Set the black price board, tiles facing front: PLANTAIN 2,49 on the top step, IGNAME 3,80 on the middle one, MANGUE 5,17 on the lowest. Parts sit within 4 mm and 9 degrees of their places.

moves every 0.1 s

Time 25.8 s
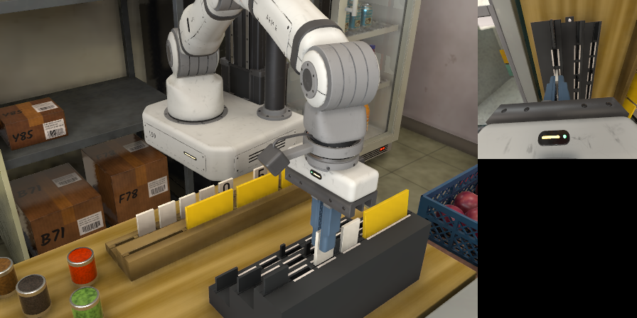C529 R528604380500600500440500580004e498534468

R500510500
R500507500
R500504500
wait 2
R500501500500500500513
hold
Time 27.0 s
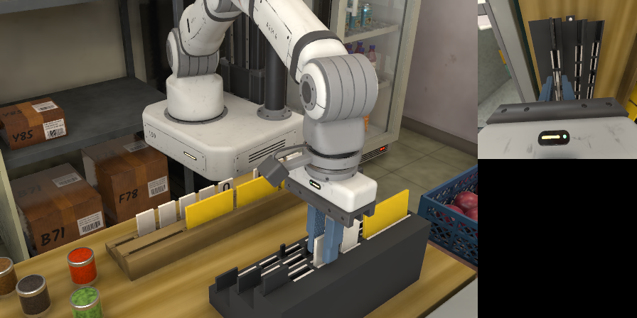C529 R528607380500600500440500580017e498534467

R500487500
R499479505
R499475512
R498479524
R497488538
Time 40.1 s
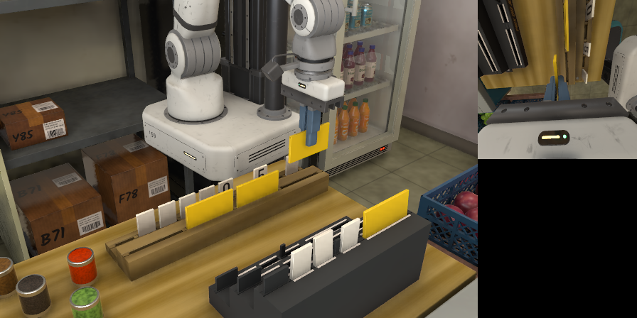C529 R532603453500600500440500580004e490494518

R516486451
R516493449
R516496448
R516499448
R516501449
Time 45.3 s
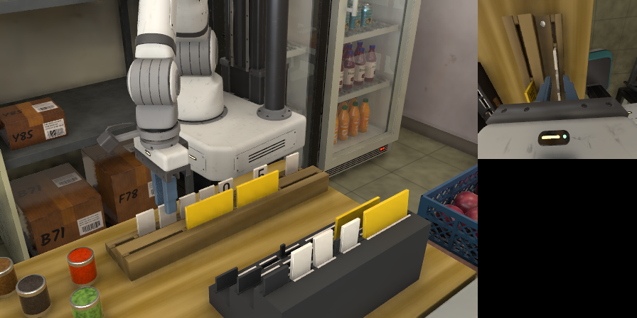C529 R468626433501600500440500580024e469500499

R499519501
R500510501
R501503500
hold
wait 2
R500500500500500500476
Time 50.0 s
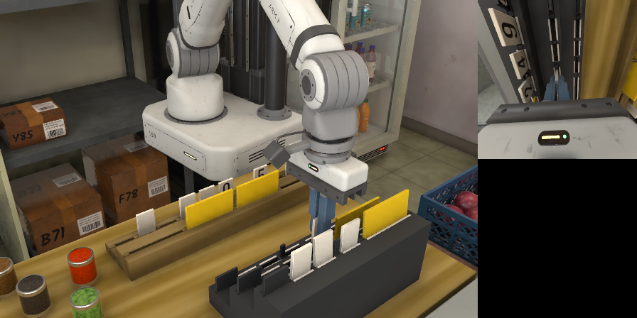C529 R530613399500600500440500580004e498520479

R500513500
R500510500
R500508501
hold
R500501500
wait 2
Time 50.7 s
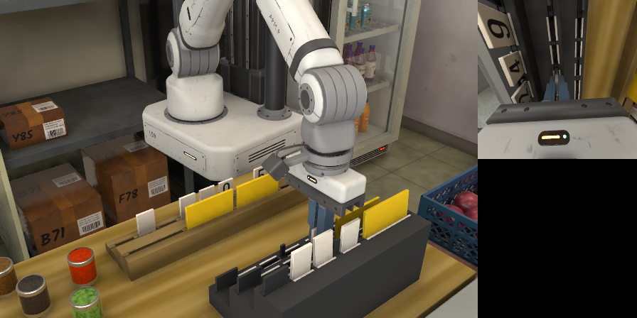C529 R530617399500600500440500580004e499521478

R500501500500500500513
hold
hold
hold
R500495500500500500507
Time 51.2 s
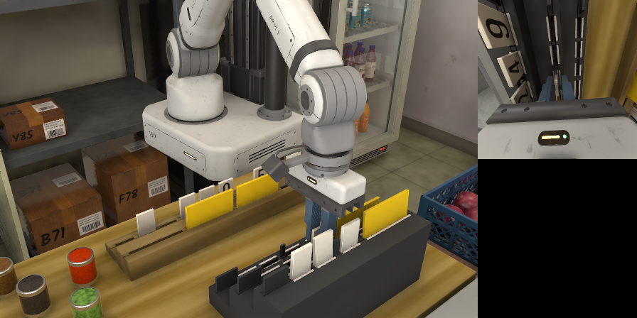C529 R530617399500600500440500580021e499521478

R500488500
R497480501
R491475504
R480477508
R467483514
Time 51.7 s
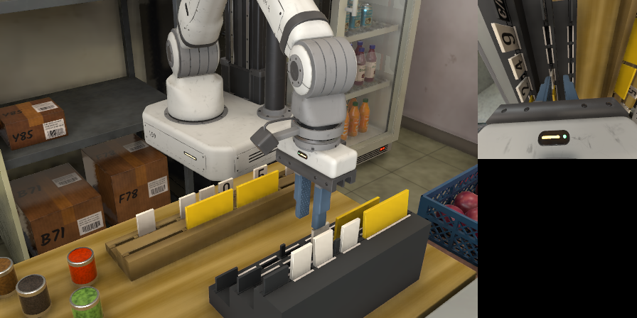C529 R525607401500600500440500580024e496517482

R456492518
R451500520
R450505521
R450506521
R450506521
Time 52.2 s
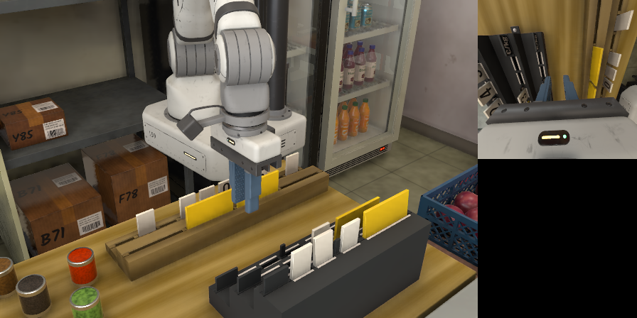C529 R500608411501600500440501580024e484507490

R449506521
R449506521
R450506521
R451508521
R451512520
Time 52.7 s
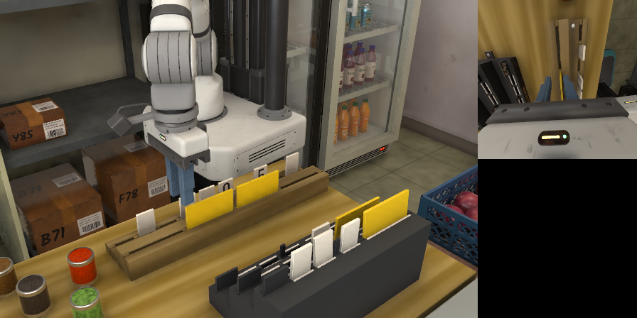C529 R475612421501600500440501580024e473501497

R454518519
R460526516
R472530512
R484531507
R494527503
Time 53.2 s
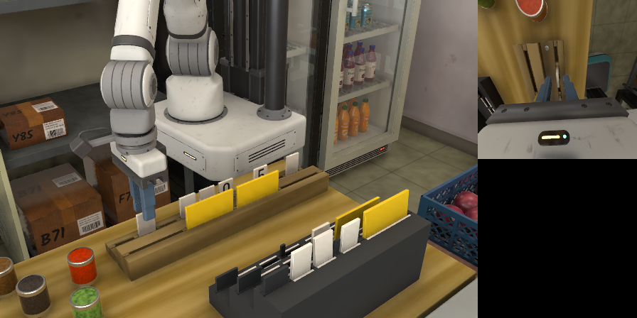C529 R460624427501600500440500580024e466503495

R499521501
R500513500
R500506500
hold
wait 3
R500499500500500500476
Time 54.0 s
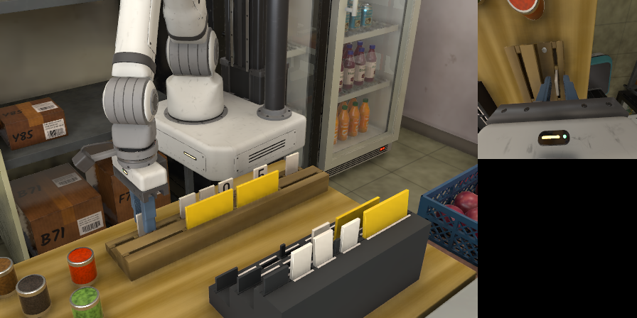C529 R459630427500600500440500580024e465505492

hold
hold
R500500500
hold
hold
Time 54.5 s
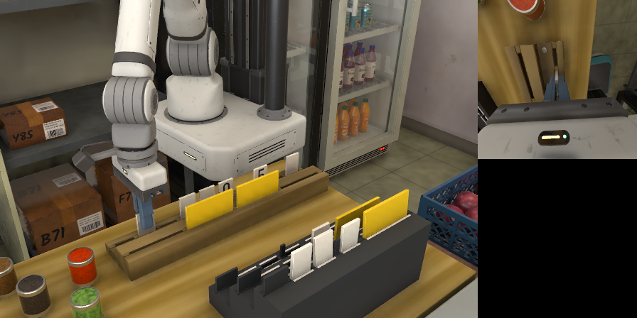C529 R459630427500600500440500580004e465505492

R500496500
R500489500
R501479500
R502468500
R506459496
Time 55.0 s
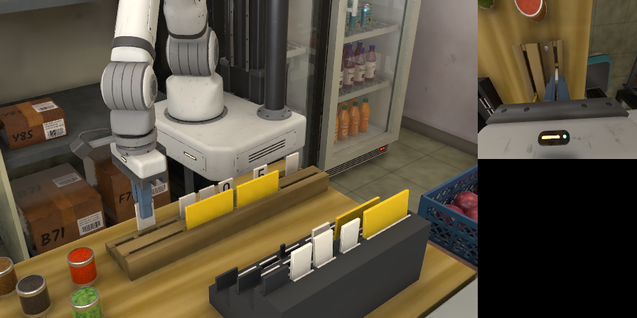C529 R459622427500600500440500580004e466502496

R513452492
R524454486
R534461480
R542473475
R547483471
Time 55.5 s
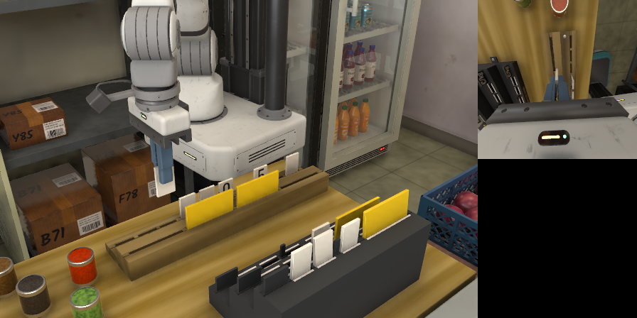C529 R473602419500600500440500580004e472499501

R550491470
R551496470
R551497470
R550497470
R550498470
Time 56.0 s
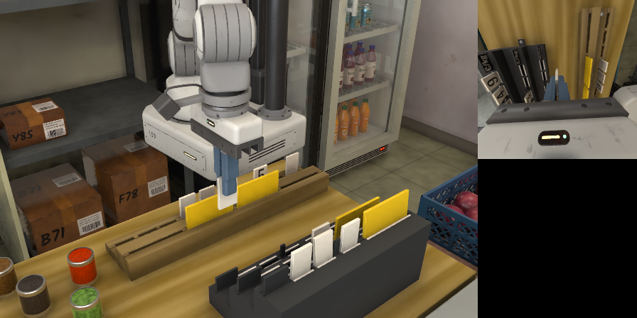C529 R498598404500600500440500580004e482507489

R550501470
R546505473
R539510477
R527515484
R514517492
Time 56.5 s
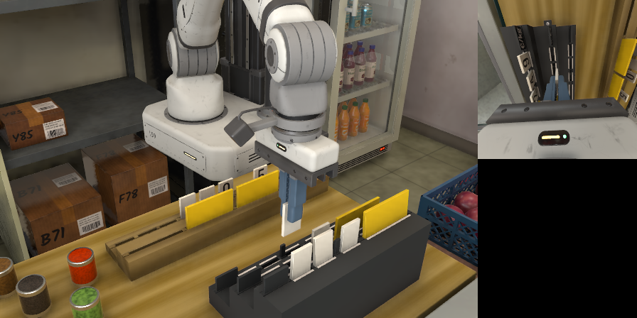C529 R520602392500600500440500580004e493519478

R504514497
hold
hold
hold
hold
hold
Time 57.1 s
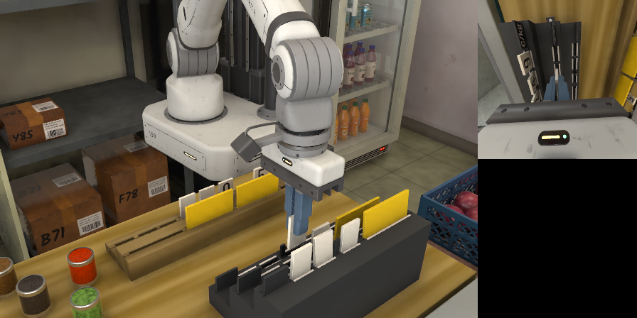C529 R521605392500600500440500580004e494521476

R499507500
R499515500
R499519500
R499518500
R500515500
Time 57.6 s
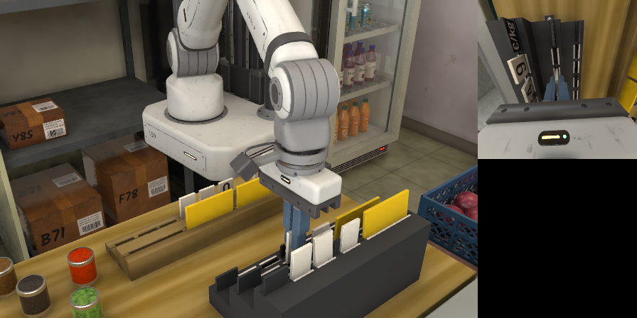C529 R520613391500600500440500580004e494523475

R500513500
R500510500
R500507501
R500504501
hold
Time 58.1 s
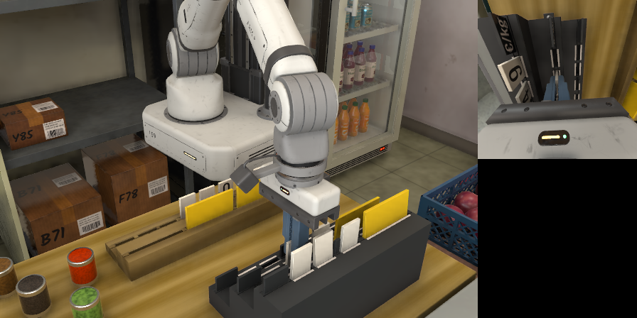C529 R521616391500600500440500580004e494524474

R500502500
hold
R500502500500500500513
hold
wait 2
R500497500500500500507
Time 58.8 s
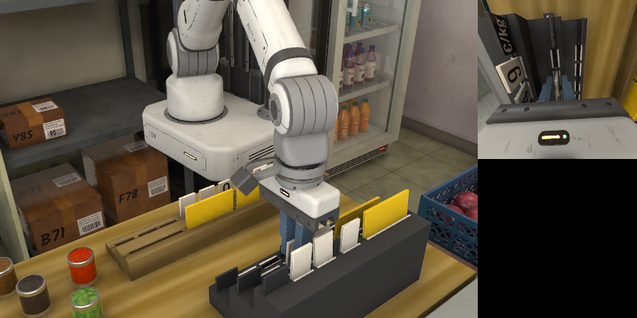C529 R521617391500600500440500580017e494524474

R500491500
R499484501
R497477507
R494475515
R488480528
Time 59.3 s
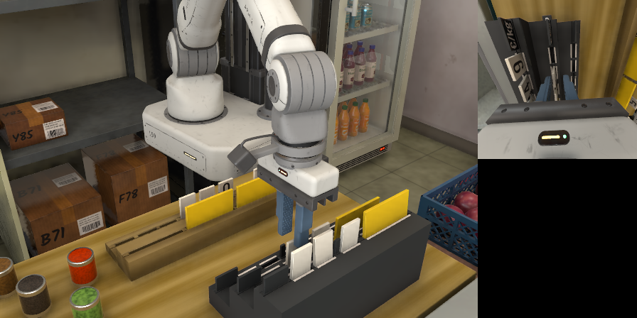C529 R519609394500600500440500580024e493519478

R483489539
R480498547
R479503550
R478506551
R478507551
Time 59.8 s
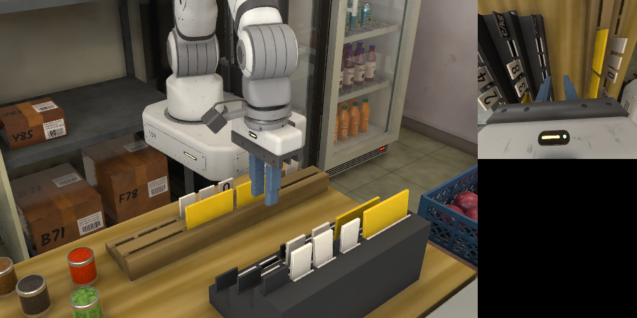C529 R509608417500600499440501580024e486504495

R478508551
R479508551
R479510550
R479514549
R481522544
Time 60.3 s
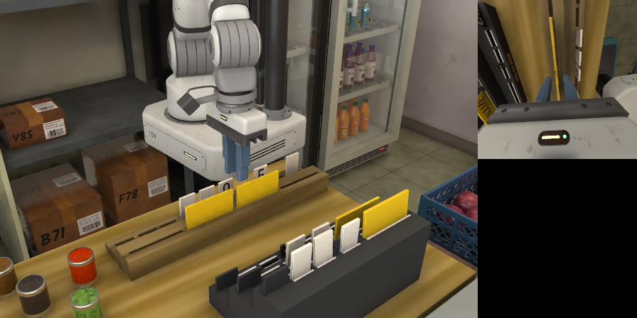C529 R498613442500600499440501580024e480495511

R485529537
R490532523
R495531511
R498525503
R500518501
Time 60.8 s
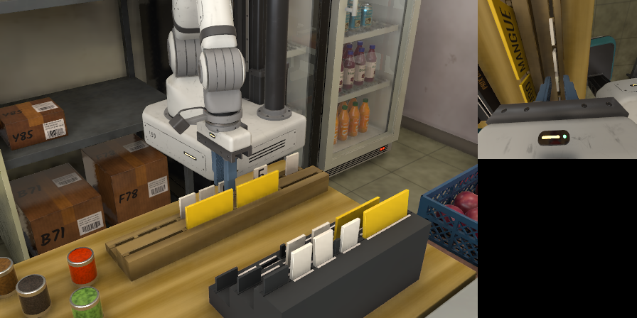C529 R493628453500600500440500580024e480496509

R500509501
hold
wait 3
R500500500500500500476
hold
hold
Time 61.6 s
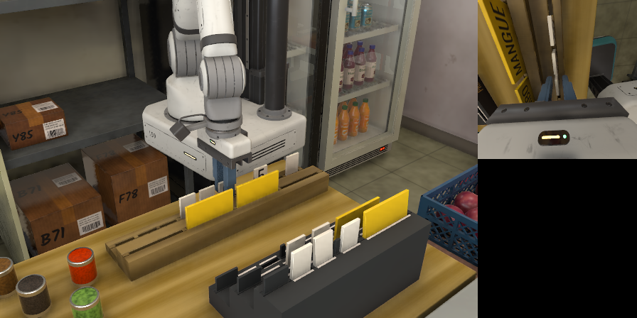C529 R493630453500600500440500580015e480497507

hold
hold
hold
R500496500
R500489500
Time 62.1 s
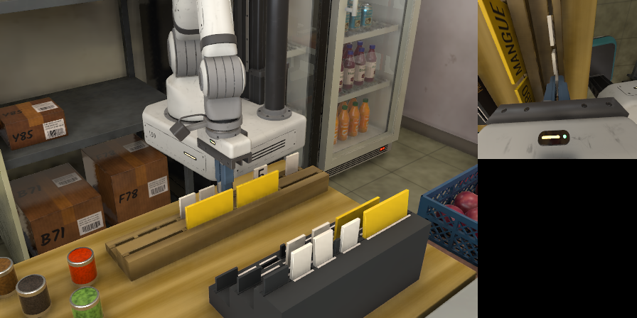C529 R493630453500600500440500580004e480497507

R500478499500498500500
R501467498500496500500
R501459495500487500500
R503456489500475500500
R504460484500464500500
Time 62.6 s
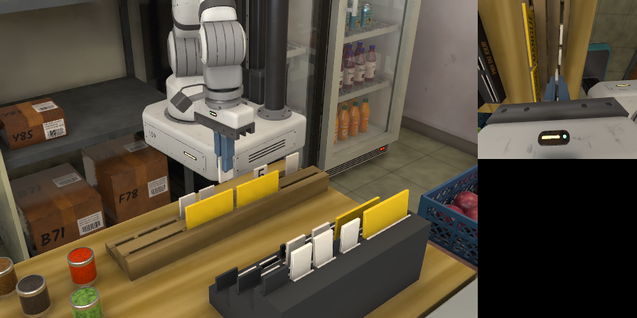C529 R494613451500600500426500567004e478493518

R505468481500459501500
R506475478500457501500
R506480475500457500500
R507485472501457500500
R507489471500457500500
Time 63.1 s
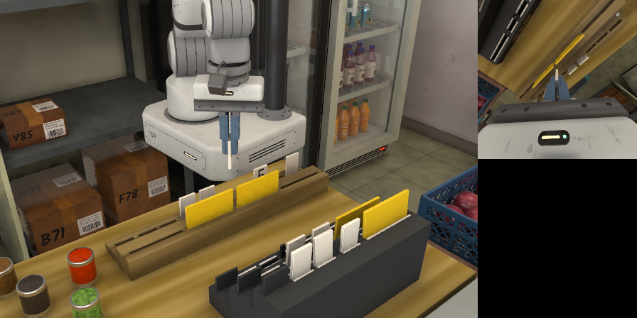C529 R497600439500600500400500500004e478493516

R508492469500457500500
R508495469500457500500
R508497468500457500500
R509497468499456500500
R509497469499456500500
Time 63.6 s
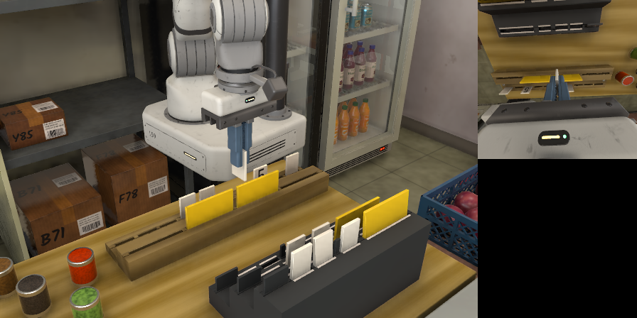C529 R501597424500600501428501431004e481498504

R508498469499457500500
R508498469500457500500
R508498468500457500500
R509498469500457501500
R509498469499457500500
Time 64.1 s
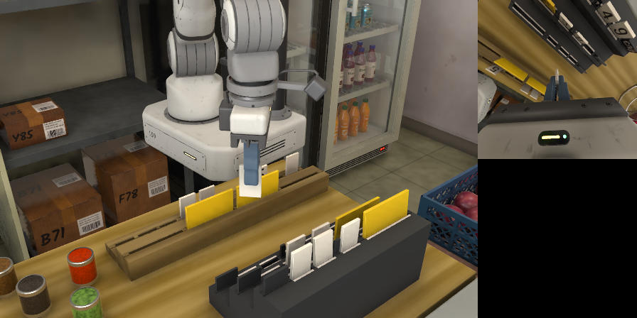C529 R505596409500600501488501401004e485506492

R509498466499457500500
R509499462500458500500
R510503461500464500500
R510507462500475500500
R508510471499486500500
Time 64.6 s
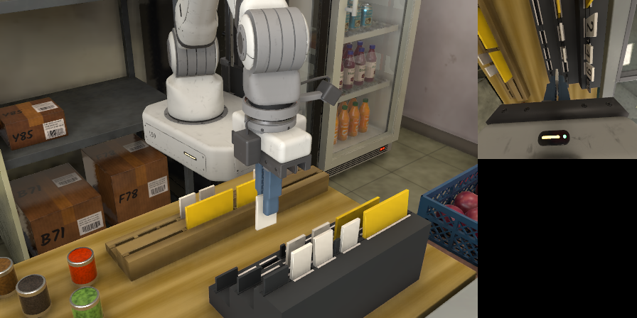C529 R510597391500600501554501416004e489519477

R505513484
R502512495
hold
hold
hold
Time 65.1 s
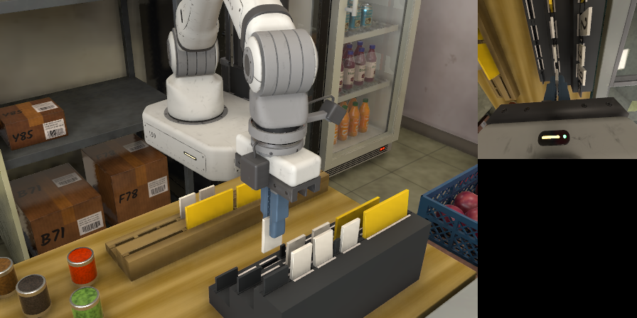C529 R512601385500600500560500420004e490523473

hold
hold
R501505501
R502510502
R503516502
R502519501
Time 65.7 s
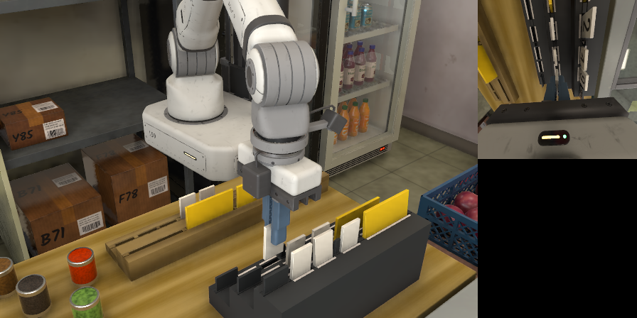C529 R513605385500600500560500420004e490524473

R501521501
R500520500
R500517500
R500515500
R500511500
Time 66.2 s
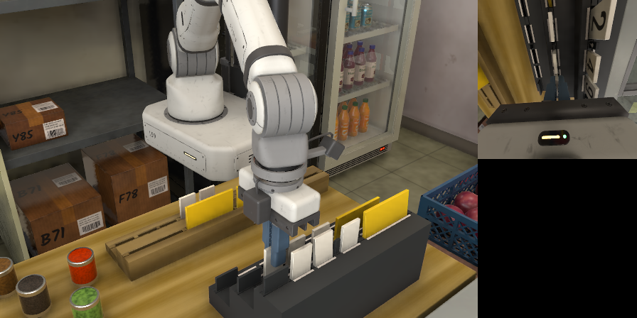C529 R513615386500600500560500420004e491526471

R500508500
hold
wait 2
R500500500500500500513
hold
hold
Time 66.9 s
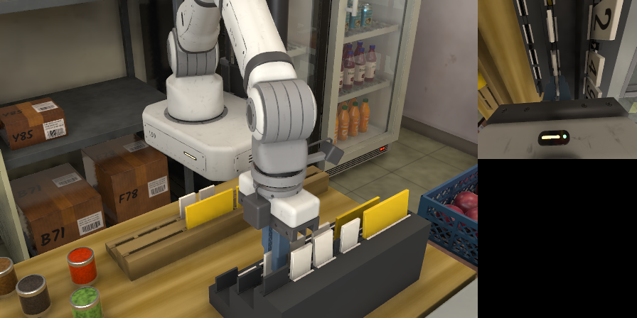C529 R513616386500600500560500420011e491527470

hold
hold
R500500501
R500495501500500500507
R500487500
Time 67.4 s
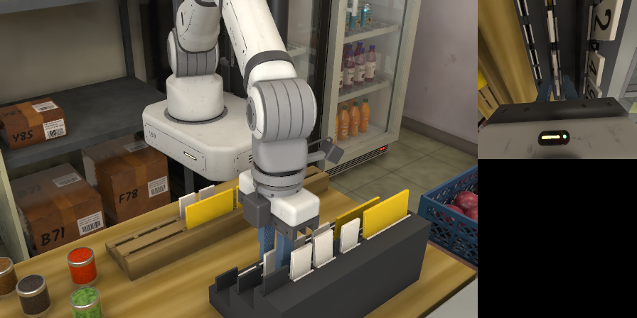C529 R513615386500600500560500420024e491527471

R498479504
R494475511
R487477523
R480485536
R475495546
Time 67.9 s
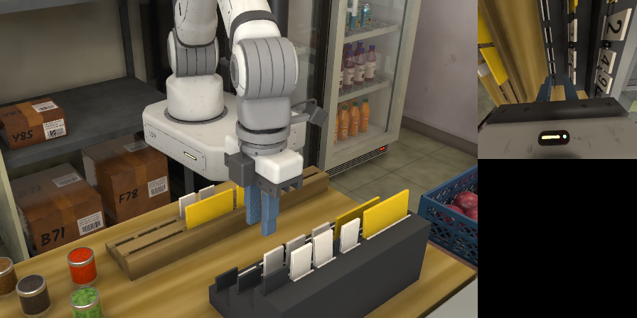C529 R507606396500600500560500420024e487516479

R473502551
R473507551
R473510551
R473514549
R475519547
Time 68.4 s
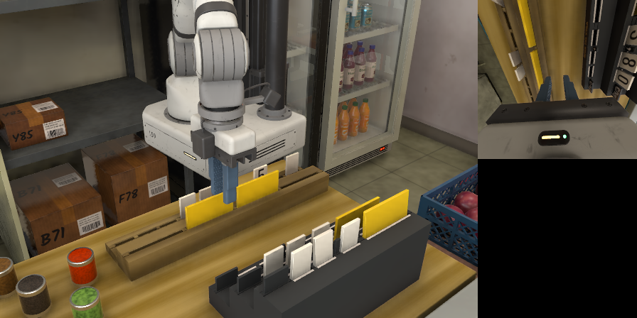C529 R493611422500600499560499420024e480502497

R480525537
R487529523
R494528511501499500500
R498523504
R500514501
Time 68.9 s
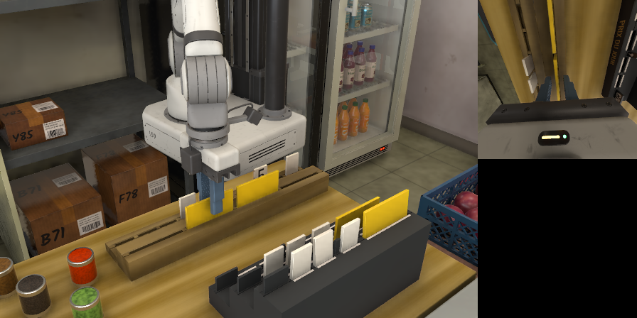C529 R488624430500600500561500421024e478501498

R500506500
hold
hold
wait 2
R500500500500500500476
hold
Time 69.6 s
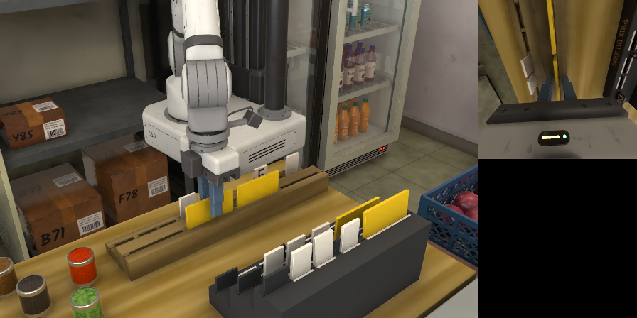C529 R488625430500600500561500421020e478502497

hold
hold
hold
hold
R500496500
R500489500
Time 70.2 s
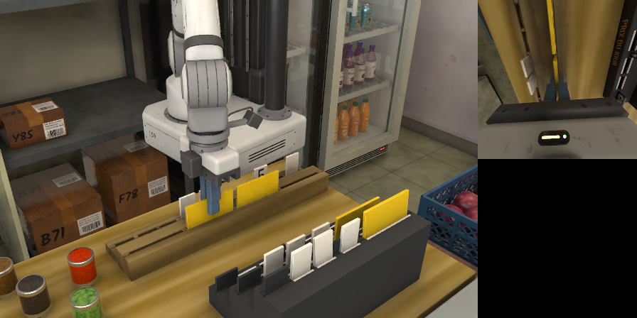C529 R488624430500600500561500421004e478502497

R501479500
R504469499
R512465498
R524465496
R538472494
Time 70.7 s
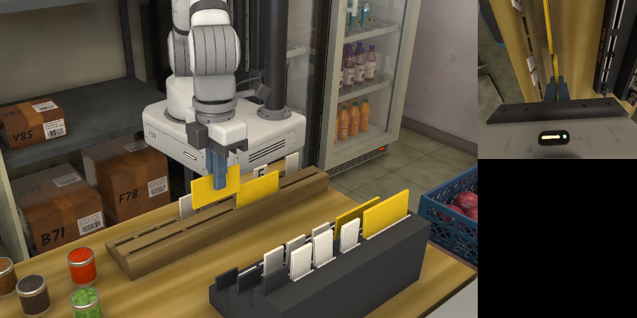C529 R493610430500600500561500421004e479498504

R549482491
R555492490
R557499490
R557503490
R557507490
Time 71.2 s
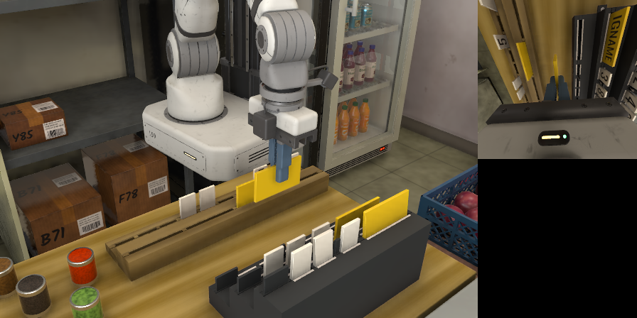C529 R520605425500600500561501421004e490502500

R552511491
R544516493
R530518495
R516519497
R505514499
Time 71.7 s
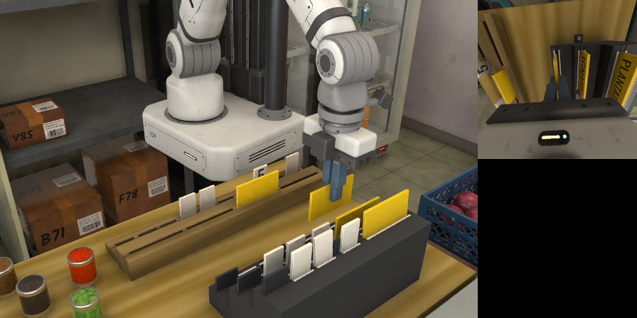C529 R539613422500600500561501421004e500509493

hold
hold
hold
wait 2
R500507500
R500515500
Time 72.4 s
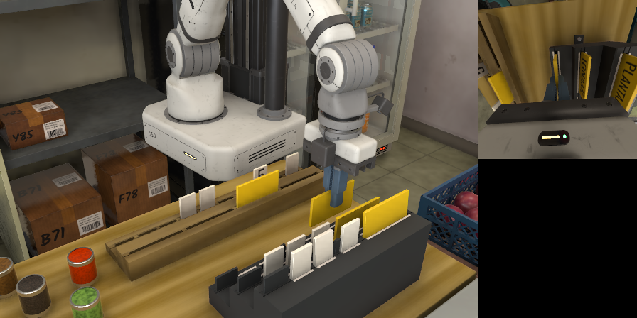C529 R539616422500600500561500421004e501510492

R500519500
R500518500
R500515501
R500512500
R500509500
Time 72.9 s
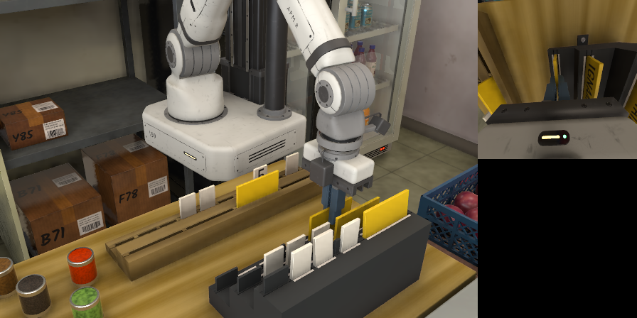C529 R539624422500600500561500421004e502513489

R500507500
R500504500
hold
hold
R500500500500500500513
hold
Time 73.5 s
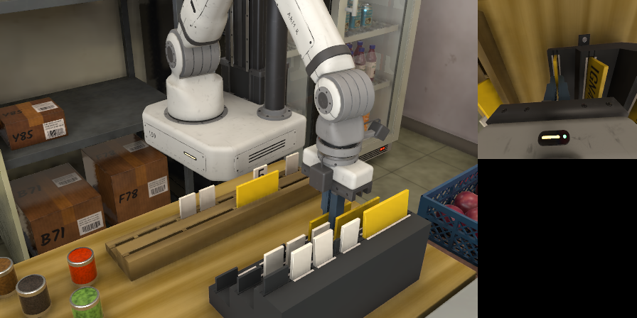C529 R539626422500600500561500421004e503514488

hold
hold
R500498500500500500507
R500491500
R499482502
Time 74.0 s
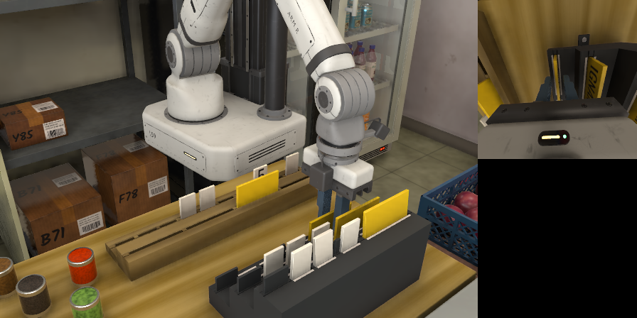C529 R539625422500600500561500421024e503513489

R495474509
R489471518
R480477531
R474485542
R470493549
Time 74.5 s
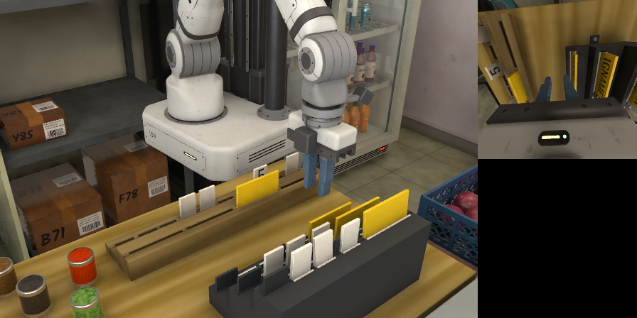C529 R533614431500600500561500421024e496503501

R469497551
R469501551
R469505550
R472513547
R475521541
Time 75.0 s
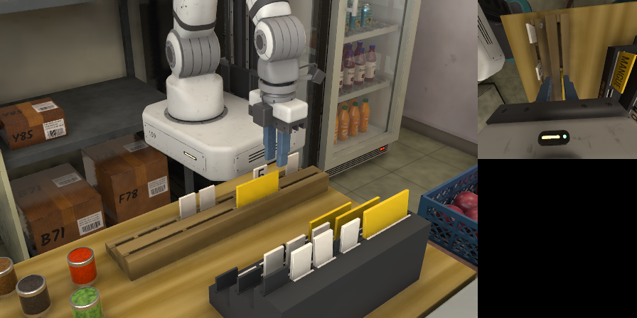C529 R516616459500600500561499420024e485493519

R484529528
R491531514
R497528505
R499520501
R500510500
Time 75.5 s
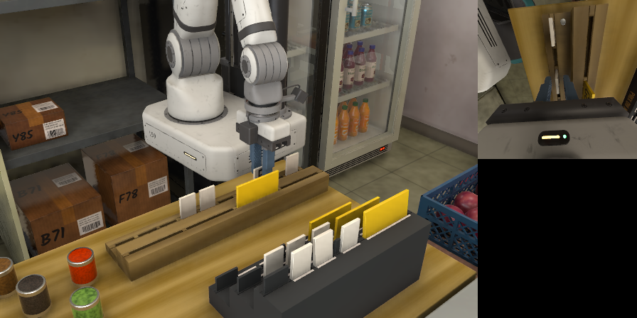C529 R511628466500600500561500421024e487495515

hold
R500500500
hold
hold
hold
R500500500500500500476
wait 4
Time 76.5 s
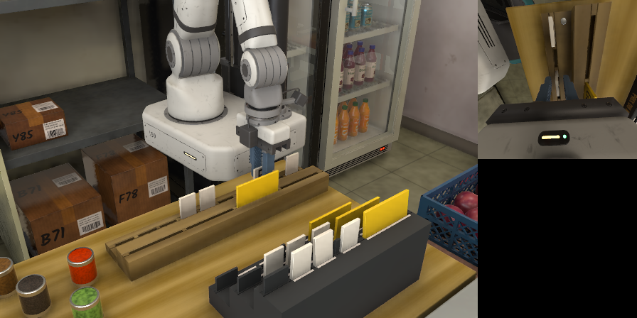C529 R511630467500600500561500421024e488495514

hold
hold
hold
hold
hold
R500496500
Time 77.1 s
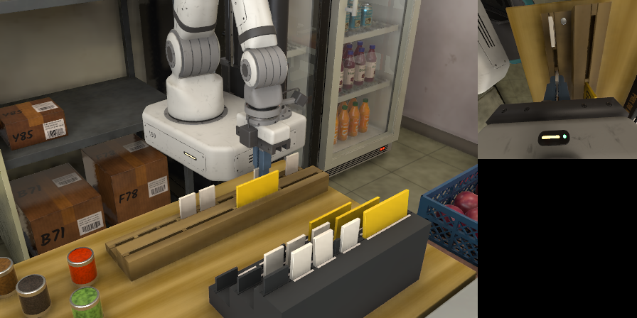C529 R511630467500600500561500421004e488495514

R500489500
R500479499500502500500
R500469498500505500500
R501464493500513500500
R502464488500526500500
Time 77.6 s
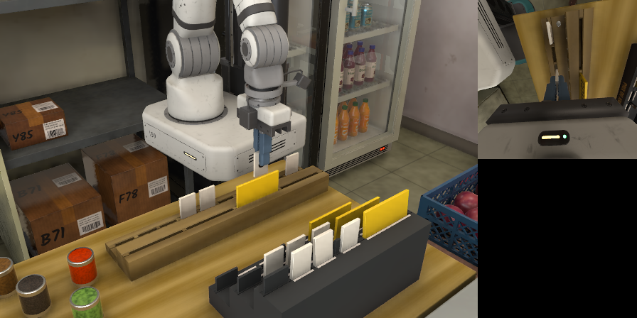C529 R511619466500600500554500416004e483492522

R503470483500536500500
R503478481500541500500
R504485479500542500500
R504489477500542500500
R504492476500542500500
